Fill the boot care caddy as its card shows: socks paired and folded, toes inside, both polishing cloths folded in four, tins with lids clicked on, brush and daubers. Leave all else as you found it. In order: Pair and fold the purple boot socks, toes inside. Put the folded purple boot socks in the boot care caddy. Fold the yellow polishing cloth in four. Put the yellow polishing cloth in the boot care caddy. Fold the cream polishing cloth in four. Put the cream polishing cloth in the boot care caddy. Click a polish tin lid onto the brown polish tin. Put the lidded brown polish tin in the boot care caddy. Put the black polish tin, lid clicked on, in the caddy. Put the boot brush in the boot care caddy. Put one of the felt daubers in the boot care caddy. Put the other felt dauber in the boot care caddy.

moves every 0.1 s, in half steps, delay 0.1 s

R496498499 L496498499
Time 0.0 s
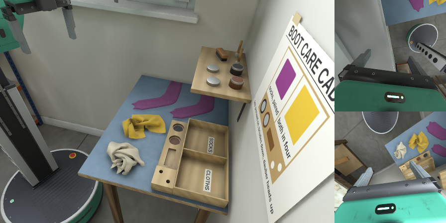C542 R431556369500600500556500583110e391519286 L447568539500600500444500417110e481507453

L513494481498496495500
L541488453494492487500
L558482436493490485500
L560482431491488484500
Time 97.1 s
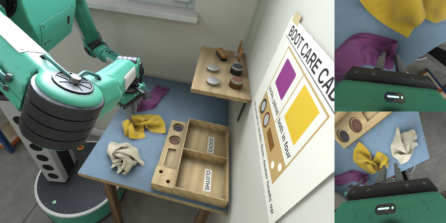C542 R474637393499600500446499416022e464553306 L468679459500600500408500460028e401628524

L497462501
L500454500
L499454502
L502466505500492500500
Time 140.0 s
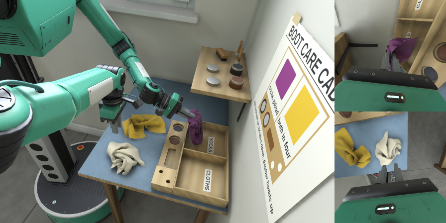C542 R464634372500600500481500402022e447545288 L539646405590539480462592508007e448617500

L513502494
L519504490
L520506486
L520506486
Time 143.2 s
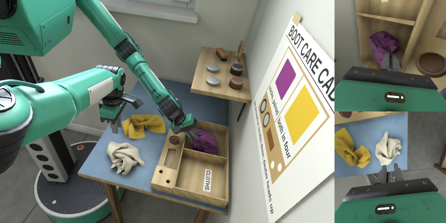C542 R464634372500600500481500402022e447545288 L546675399564575486427566516007e457609479

L499496502500500500507
L502494501500500500515
L504494501
L502494501
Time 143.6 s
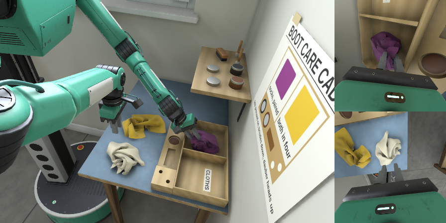C542 R464634372500600500481500402022e447545288 L546674399564575486426566516021e457609479

L497488501
L490482503
L485478505
L483474506
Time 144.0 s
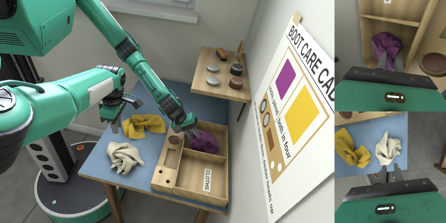C542 R464634372500600500481500402022e447545288 L546672399564575486426566516022e457609480

L478470509
L474464507
L471462510
L468464512
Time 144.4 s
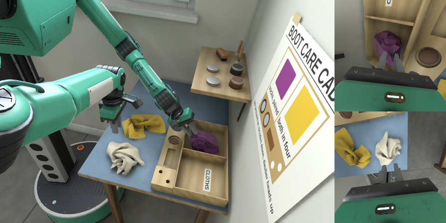C542 R464634372500600500481500402022e447545288 L542666400564575486427566516022e456611486

L469466514499500497500
L470466517499500497504
L468468522
L468468522501500498504
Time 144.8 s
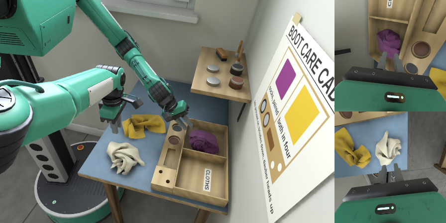C542 R464634372500600500481500402022e447545288 L535658403565575486427567516026e454613493

L476476519
L484484513
L491492507
hold
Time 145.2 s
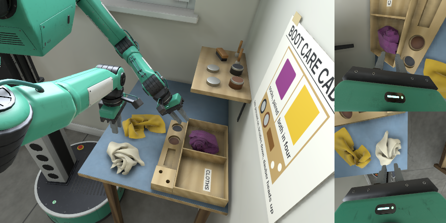C542 R464634372500600500481500402022e447545288 L530653407566574486428567516030e452614498

L497498501
hold
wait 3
L499496504
hold
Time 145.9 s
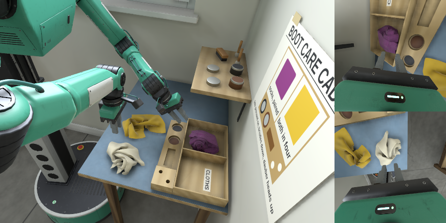C542 R464634372500600500481500402022e447545288 L529653407566574486428567516030e452614498

hold
hold
R497498503500500500508 L484496513499494504500
L469492525500488511500
L456490537501482515500
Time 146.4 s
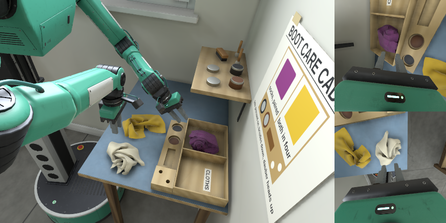C542 R464634372500600500481500402030e447545288 L528652408565575487427566515030e452614499

L450490543502478518500e489508513
L450492543501476520500
L452492542501476520500
L455496541501476520500
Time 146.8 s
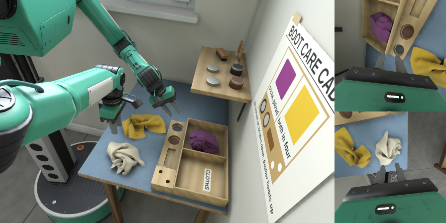C542 R464634373500600500481500402030e447545288 L518651416556583497417556503030e448617502

L458498538501476520500
L461500535497474518500
R499498502 L466500534494474515500
R504500506498492499500 L467502532493474514500
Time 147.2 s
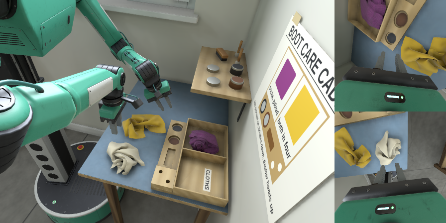C542 R464634372500600500481500402030e447545288 L509650424543590505411543486030e444619503

R510502512498482499500 L468502533493474514500
R517506517500474500500e528494523 L470504534493474512500
R522508521500470500500 L473504533493474512500
R523510524500470500500 L474504531493474514500
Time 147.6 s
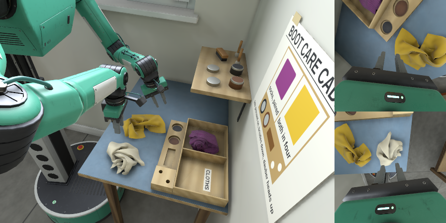C542 R466635374500600499493499400030e451545291 L502651431532594507412533466030e438622504

R523512524500468500500 L474506529494474515500
R523512524500468500500 L475504527493474514500
R523512524500468500500 L474504524493472514500
R523512525500468500500 L474506524493474512500
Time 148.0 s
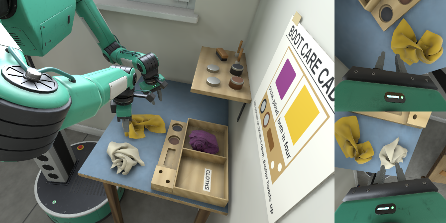C542 R472638379500600499518499402030e457545296 L497652437520598507417520447030e432625505

R523514525500468500500 L473506520493474512500
R524514526500468500500e531496533 L472506517493474514500
R524516526500468500500 L474506514493474514500
R524516528501468498500 L472506511493474512500
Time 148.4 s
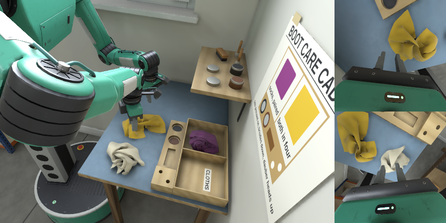C542 R478641385500600499541500409030e463545303 L492654442508600504428509431030e426627504

R524518528500468500500 L471506509494472511500
R524516528500468500500 L469506508498472506500
R524516528501468498500 L472506507499470502500
R525518531500468500500 L473510505500470500500
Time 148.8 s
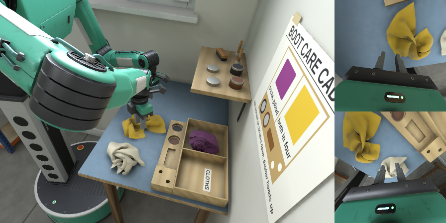C542 R483645390500600499560500420030e469547311 L487656444500600501442500418030e419630502

R525520531500468500500 L473510505500470500500
R527520531501468498500 L474512505501470498500
R526522533500470500500 L474514505503470499500
R524524532500470500500e523510547 L473514505502470501500
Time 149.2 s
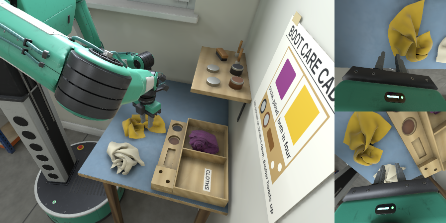C542 R490650397500600500580500440030e474549319 L480658445500600500465500406030e410632499

R526526533500468500500 L471514502500470500500
R527526536501468498500 L472514500500470500500
R525526535501468498500 L472514500500470500500
R525526535500468500500 L473516498500470500500
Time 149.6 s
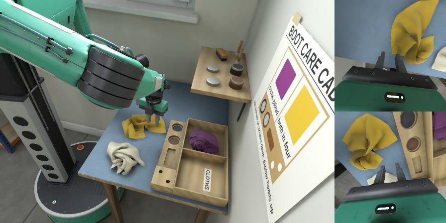C542 R495656404500600500591500458030e478552329 L475661445499600501485501401030e401633496

R527528538500468500500 L474516497500472500500
R527530538500468500500 L478514496500478500500
R527530536500470500500 L484508498501484498500
R521524529501476498500 L492504499501492498500
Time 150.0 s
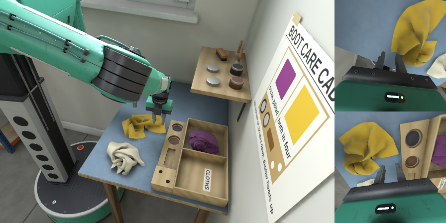C542 R502663413500600500599500485030e481556339 L469665444499600500509500400030e393633492

R513514522501484498500 L496500499500498500500
R505506510500492500500 L498498499
R499500502
R498498499
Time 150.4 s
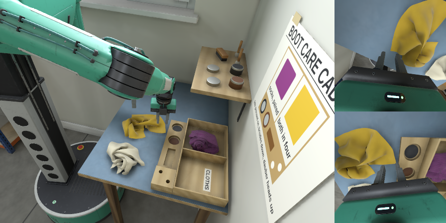C542 R506667418500600500600500499030e482559345 L469666444499600500513500401030e392633491

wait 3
R498498499 L498500499
R499498497
hold
hold
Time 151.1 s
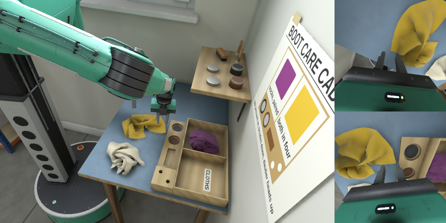C542 R506667417500600500600500498030e482559345 L469666444499600500513501401030e392633491

hold
R498506499 L499506497
R496516499500498500500 L498516493
R496522499 L496524492
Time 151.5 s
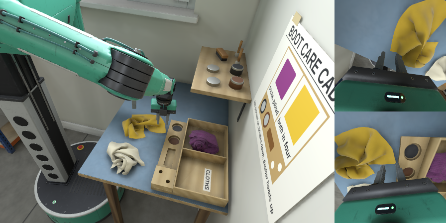C542 R506668417500600500600500498030e482560345 L469667444499600500513500401030e392633491

R497526501501498498500 L498528493
R497528501501498498500 L498530493
R497528501 L500532496
R498528499 L499532497
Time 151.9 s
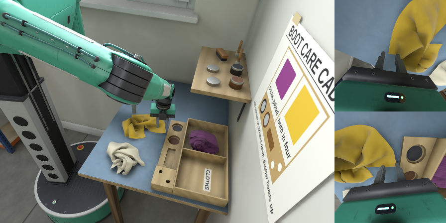C542 R506675417500600500600500500030e481564347 L469674442499600501513501401030e391633491

R498526499 L499530497
R497520501 L499524497
R498512499 L498514499
R498506499 L497506501
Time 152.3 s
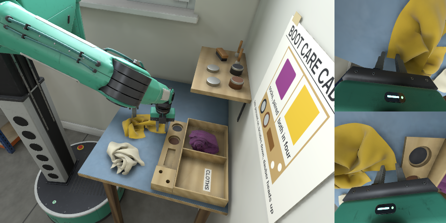C542 R506680417500600500600500500030e480568348 L469680441499600501513501401030e390633491

hold
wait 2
L500500500
R497502501 L500502500
R497504501 L498502499
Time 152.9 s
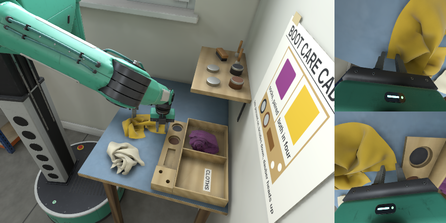C542 R506681417501600500600499500030e480568349 L469681442499600500513501401030e390633491

R498504499 L498504499
R498504499 L497504501
L497504501
R498504499 L498504499
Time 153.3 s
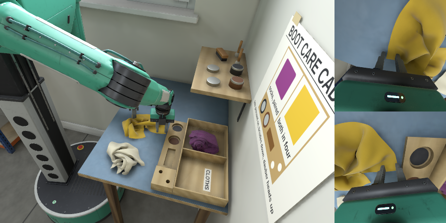C542 R506682417500600500600500500030e479569349 L469682441499600500513501401030e390633491

L498506499
R498504499500500500493 L497506501500500500496
hold
L499504502
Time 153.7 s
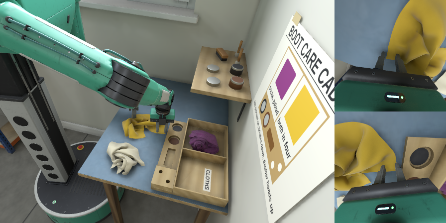C542 R506682417500600500600500500024e479569349 L469682441500600500513500401026e390633491

hold
hold
L499504502502500501497
R498502499 L497504501502500501509
hold
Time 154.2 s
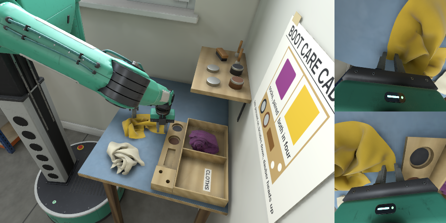C542 R506682417500600500600500500024e479569349 L469682441500600500513500401023e390633491

R498504499500500500496 L497504501500500500494
hold
hold
hold
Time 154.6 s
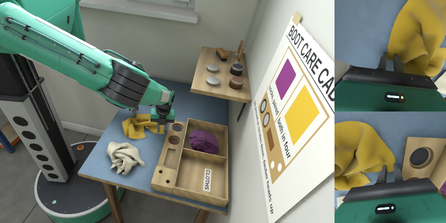C542 R506682417500600500600500500020e479569349 L469682441500600500513500401019e390633491

R498502499498500499493 L499504502502500501494
hold
R497504501 L497504501
hold
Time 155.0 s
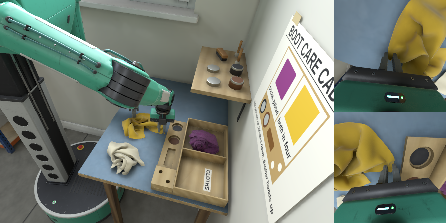C542 R506682417500600500600500500013e479569349 L469682441499600500513500401014e390633491

R498504499500500500496 L497504501500500500496
hold
hold
hold
R496504499500500500497 L497506501502500501497
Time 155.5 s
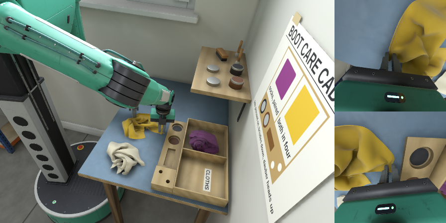C542 R506682417500600500600500500009e479569349 L469682441500600500513500401010e390633491

hold
R497502501500500500505 L497504501
R497504501
R498504499500500500495 L497504501500500500495
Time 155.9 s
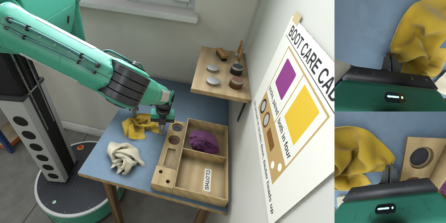C542 R506682417500600500600500500004e479569349 L469682441499600500513501401004e390633491

hold
hold
hold
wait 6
R494492500 L497494507500504500500
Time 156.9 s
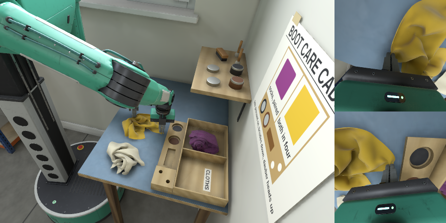C542 R506682417500600500600500500002e479569349 L469682441500600500513500401002e390633491

R491480501501500498500 L496482516501508498500
R490466505500502496500 L495466519499510497500
R488456504 L492456521499514497500
R486454503 L492454522500514496500
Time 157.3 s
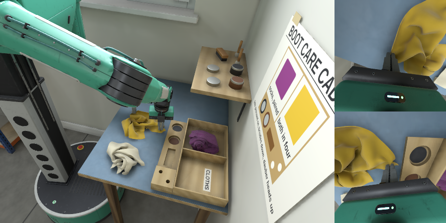C542 R504677418502600500600498500002e480567348 L468677445501600500507500400002e390633494

R486458503499500497500 L494458523501514498500
R490466503 L496468518501512498500
R493476502501502498500 L498478512501508498500
L496488505
